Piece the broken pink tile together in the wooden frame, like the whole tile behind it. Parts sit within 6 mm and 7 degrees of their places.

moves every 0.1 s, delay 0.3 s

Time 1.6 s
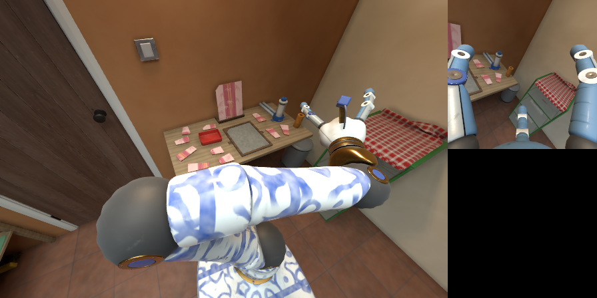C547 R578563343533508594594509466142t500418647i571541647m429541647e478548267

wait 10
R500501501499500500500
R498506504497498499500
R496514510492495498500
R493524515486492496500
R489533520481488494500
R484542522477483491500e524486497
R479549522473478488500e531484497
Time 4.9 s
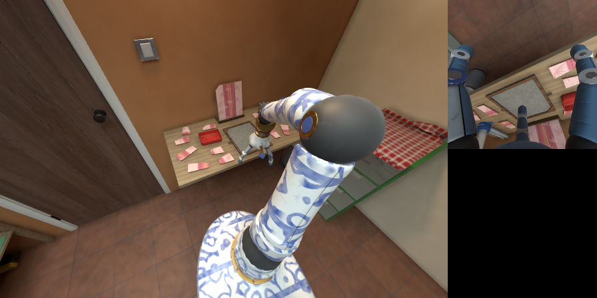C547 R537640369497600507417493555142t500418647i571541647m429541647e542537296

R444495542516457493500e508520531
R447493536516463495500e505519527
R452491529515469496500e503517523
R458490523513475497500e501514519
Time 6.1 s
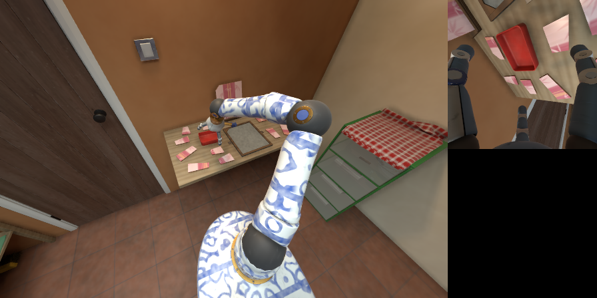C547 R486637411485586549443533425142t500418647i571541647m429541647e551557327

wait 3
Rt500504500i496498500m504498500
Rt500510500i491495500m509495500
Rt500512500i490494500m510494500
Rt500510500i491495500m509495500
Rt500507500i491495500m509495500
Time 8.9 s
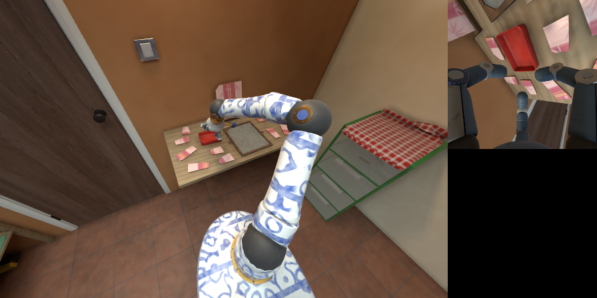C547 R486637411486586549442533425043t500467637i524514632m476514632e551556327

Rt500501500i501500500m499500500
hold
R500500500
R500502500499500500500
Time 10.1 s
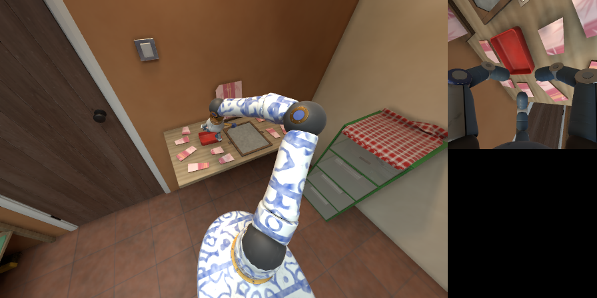C547 R486640411487589543443529423041t500471632i525514632m475514632e550559330

R500513500492500497500
R499515500491500497500
R499516501490500497500
R500517502490500497500
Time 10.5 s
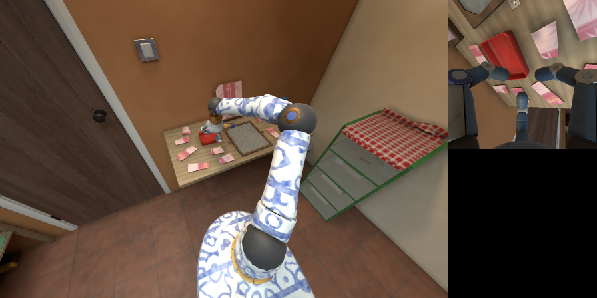C547 R486644411490593536444524421041t500471632i525514632m475514632e549563334

R500518502489500496500
R499517501489500496500
R499517500489500496500
R499516501490500497500
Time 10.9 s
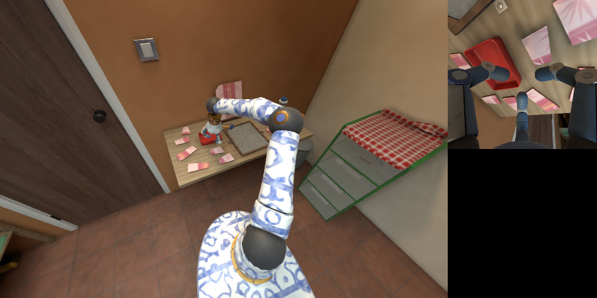C547 R486652411495598520445514418041t500471632i525514632m475514632e545570341

R499515501491500497500
R500514501492500497500
R500513501493500497500
R499512501494500498500
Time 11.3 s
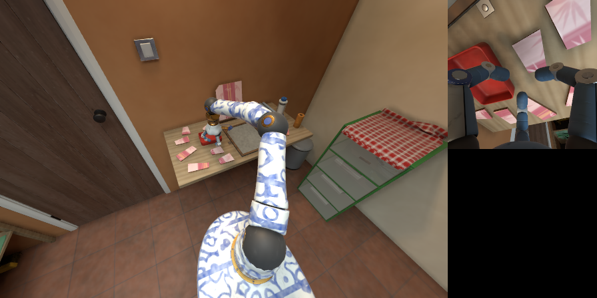C547 R486660411500600504445504416041t500471632i525514632m475514632e539579347

R499510501494500498500
R499508500495500498500
R500508500496500498500
R500506500497500499500
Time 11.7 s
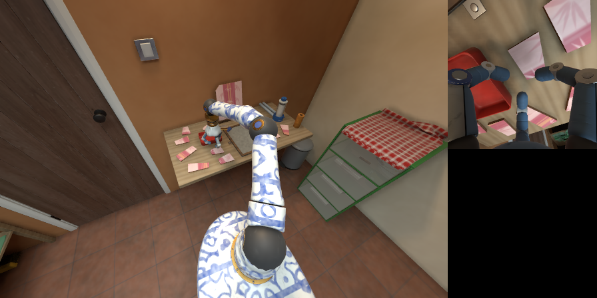C547 R485665411504600494445497416041t500471632i525514632m475514632e533586351

R500505500497500499500
R500503500498500499500
R500502500
R500501500499500500500
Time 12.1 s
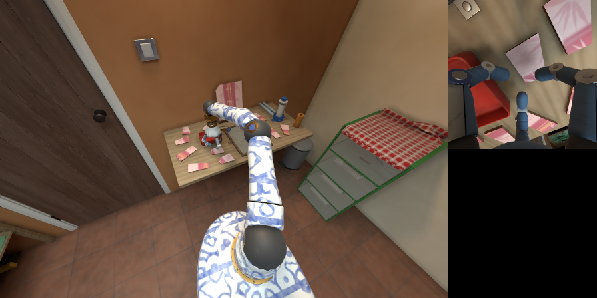C547 R486668411506599488445493417041t500471632i525514632m475514632e529590353

hold
hold
hold
hold
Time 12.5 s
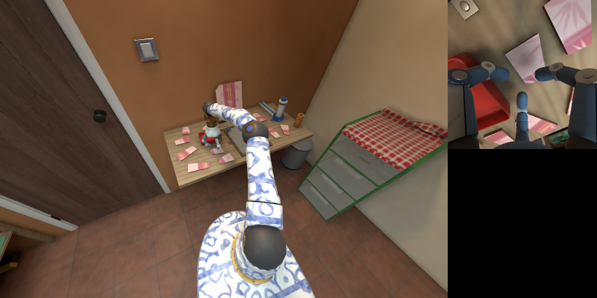C547 R486669411507599486445492417041t500471632i525514632m475514632e528592354

hold
R499500500
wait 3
Ri497498503
Ri507504504
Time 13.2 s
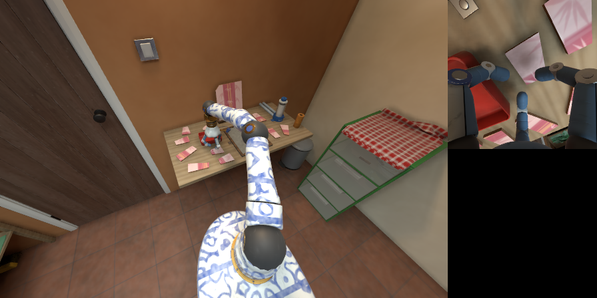C547 R485669411506599486445492417041t500471632i525514632m475514632e527592354

Ri507505504
Ri509506504
Ri506504503
Ri505503503
Ri504502503
Ri504502503
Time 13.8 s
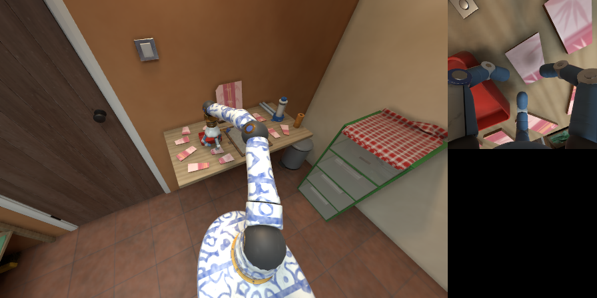C547 R485669411506599486445492417046t500471632i531518637m475514632e528592354

Ri504502503
Ri504502502
Ri504502502
Ri504502502
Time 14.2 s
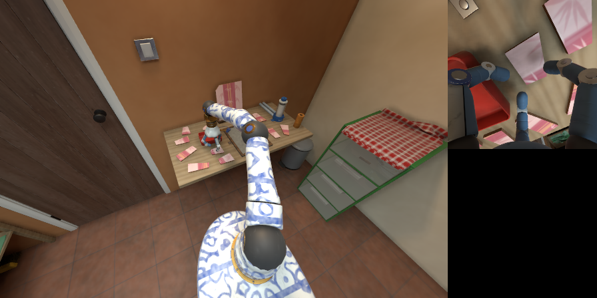C547 R485669411506599486445492417050t500472632i537521641m475514632e528592354

R500500500i504502502
R499505500i504502502
R499510500i504503502
R499512500i504503502
R500511500i504502501
R500509500e501507502
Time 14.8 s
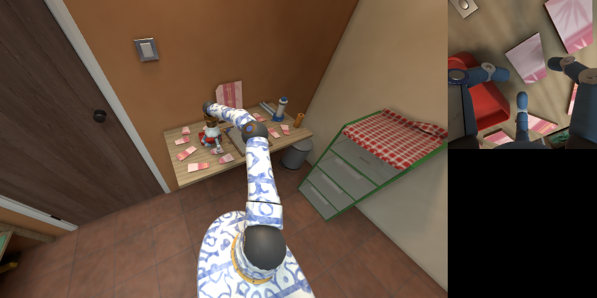C547 R485669411506599486445492417055t500472632i543525644m475514632e527593354

R500506500e502506502
R501503500
hold
R500500500
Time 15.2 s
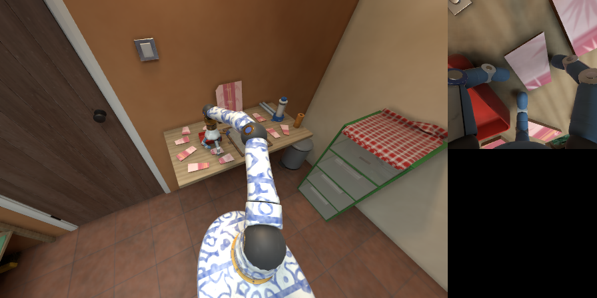C547 R485674411507599486445492417058t500472632i548528646m475514632e527595355

hold
Ri491495500
Ri488493500
Ri488493500
Ri488494500
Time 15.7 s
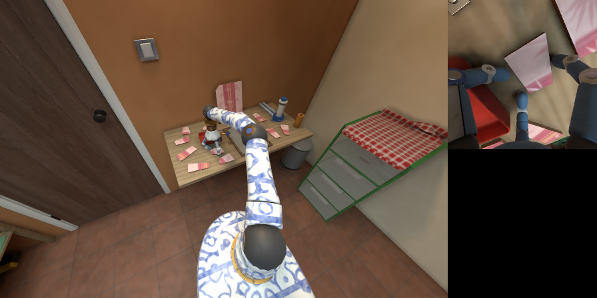C547 R485675411506599486445492417059t500472632i548528646m475514632e528596355

Ri488494499
Ri488494499
Rm501501500
hold
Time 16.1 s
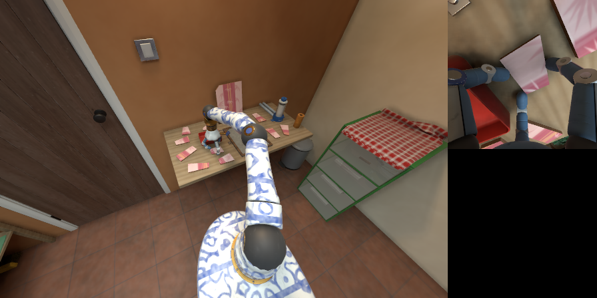C547 R485675411507599486445492417053t500471632i540523646m475514632e528596355

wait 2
R500497500i490494499
R500491500502501500500
R501483500507502502500
R504476499512505503500
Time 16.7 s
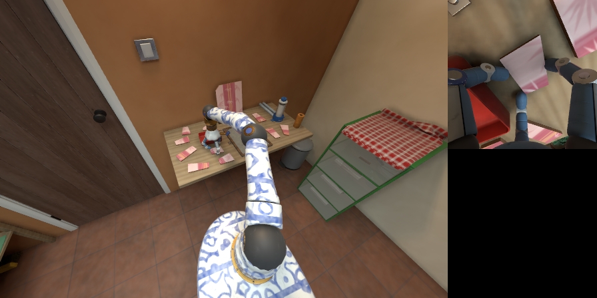C547 R485675411507599486445492417053t500471633i538522647m474513632e527596355

R509473498520513506500
R513473497526521509500
R519477495528530513500e539444458
R523482494527537517500e525447455
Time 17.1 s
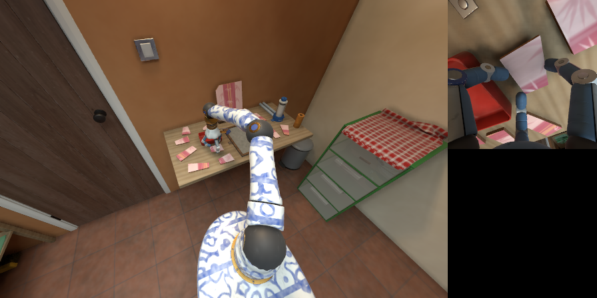C547 R485669411504600495442498418052t500470633i538522647m474513632e533588352

R526490494521541521500e510455459
R526496494513543523500e497465467
R527500497505543523500e494477478
R528500498500543522500e496485485
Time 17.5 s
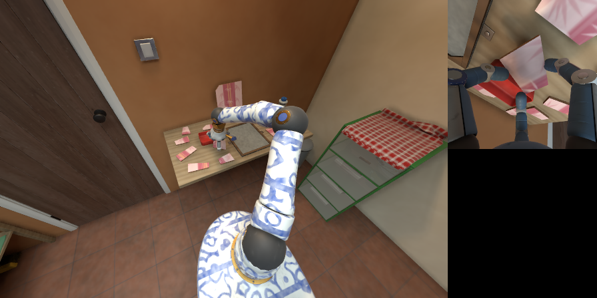C547 R492659411494594534414512451052t500470633i538522647m474513632e547565336

R528500498498543521500e498490489
R528500498497543521500
R528500499497543521500
R528500498498542521500
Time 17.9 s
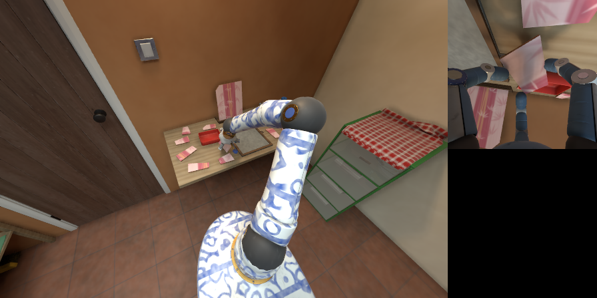C547 R504658410492586550402485510052t500470633i538522647m474513632e546554326

R527499498499542521500
R528499498499542521500e499495493
R528500498499543521500e500496495
R528501498499542521500
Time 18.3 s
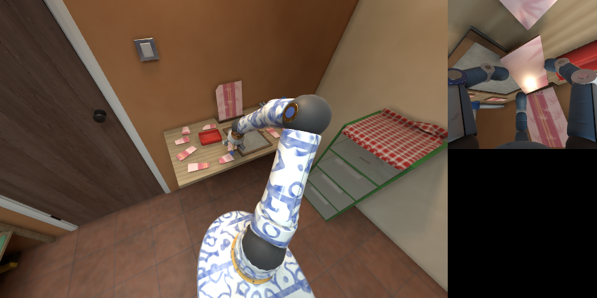C547 R516658409496586550435460564052t500470633i538522647m474513632e545551322

R526504499495541520500
R524510500489538519500
R519518502480532516500
R514521502475524514500
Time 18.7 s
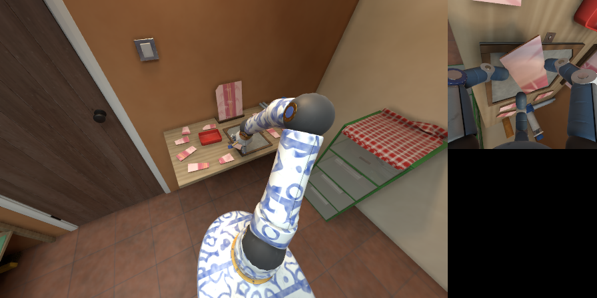C547 R526658408500587550489451586052t500470633i538522647m474513632e544549319

R508518501478515510500
R504512500485507506500
R501506500493503502500e508515509
Re505506503
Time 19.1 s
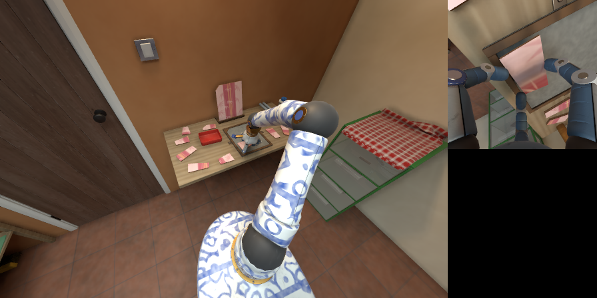C547 R536665408499597525549478585052t500470633i538522647m474513632e555558327

R501500500500500500500
hold
hold
hold
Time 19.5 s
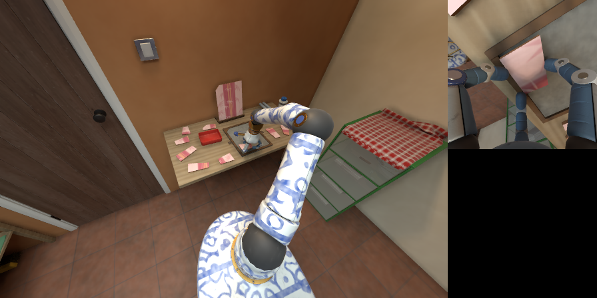C547 R537669407495599512556493583052t500470633i538522647m474513632e559565332

R500502501501499501500
R501504501
R501505501
R500505500500500501500
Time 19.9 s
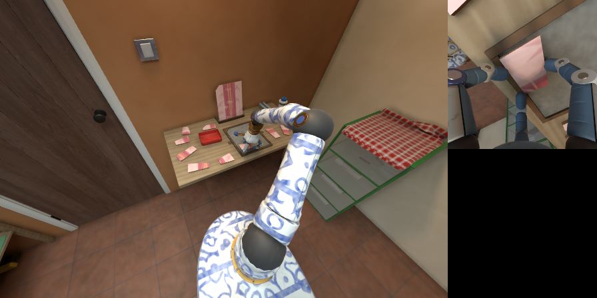C547 R537669408495599512556493583052t500470633i538522647m474513632e559566332

R500506500
R500506500
R500505500
R500503498
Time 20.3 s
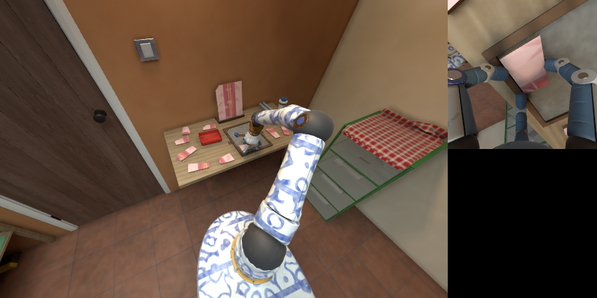C547 R537671408493599513555493583052t500470633i538522647m474513632e560567332

R500502495500501500500
hold
R501500498
hold
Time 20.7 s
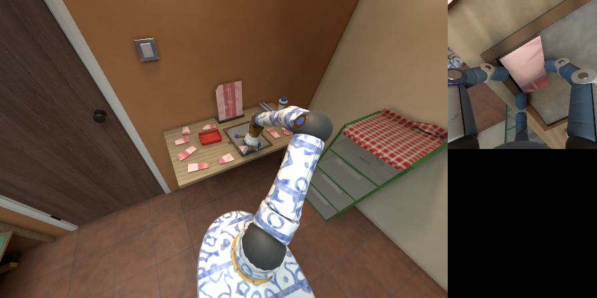C547 R537673407493599513555493583052t500470633i538522647m474513632e560568333

hold
Ri508505500
Ri515508500
Ri515508500
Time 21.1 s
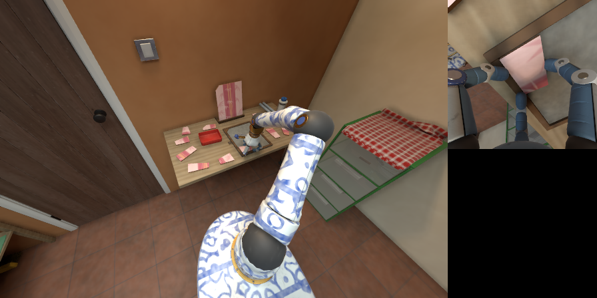C547 R537673407493599513556493583052t500470633i538522647m474513632e560567332

Ri512507499
Ri502502499
Ri498499500
Ri497498500
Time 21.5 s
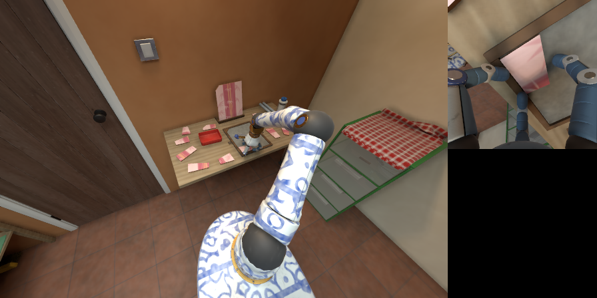C547 R537673407493599513556493583061t500471632i551529648m475514632e560567332

hold
Ri499499500
hold
hold
R500491500
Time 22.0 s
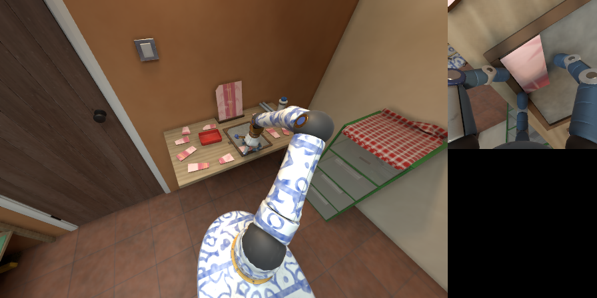C547 R537673407493599513556493583061t500472632i551529647m475514632e560567332

R499481500502500499500
R497473499506500498500
R493472498511500497500
R484475497518499496500
R474481495522497495500
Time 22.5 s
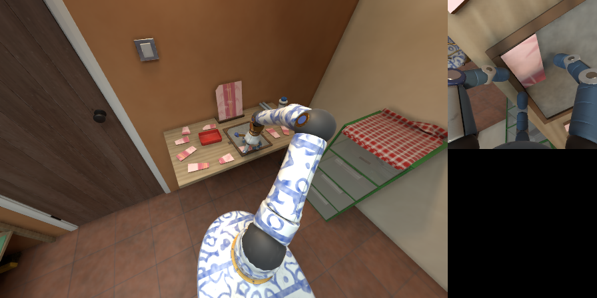C547 R537668407494599515556491583061t500472632i550529647m475514632e560565331

R461490493520496496500
R451496493515494499500
R443499493508492501500
R439499493503492502500e472497501
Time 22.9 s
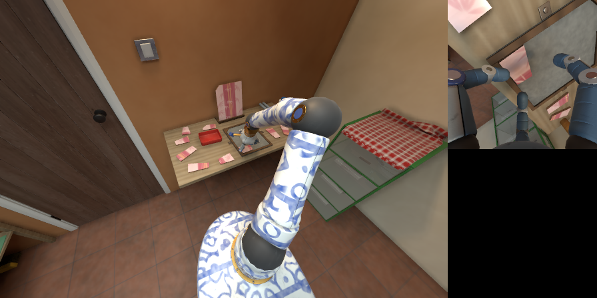C547 R529659406499592540552467578061t500472632i550529647m475514632e550552321

R437500494501492503500
R436500494500491503500
R436500494499491503500
R437500494499491503500
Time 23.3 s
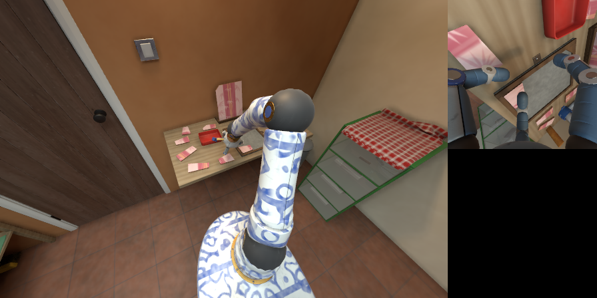C547 R508658404494587549545459579061t500472632i550529647m475514632e533546318

R437501494500491503500
R437501494499491503500e483511513
R441506495495491500500e491520524
R447511497489492497500e494530534
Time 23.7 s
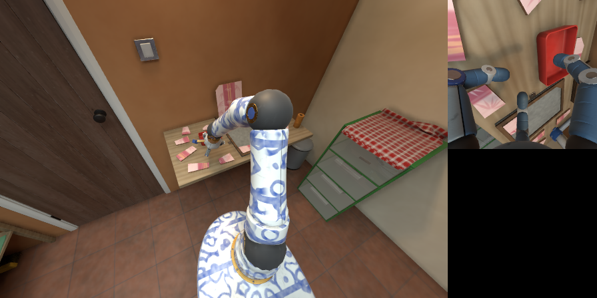C547 R478658401483587547536461585061t500472632i550529647m475514632e524548321

R456518499482494494500
R466522499477495492500
R479520499480496493500
R489513499487497495500
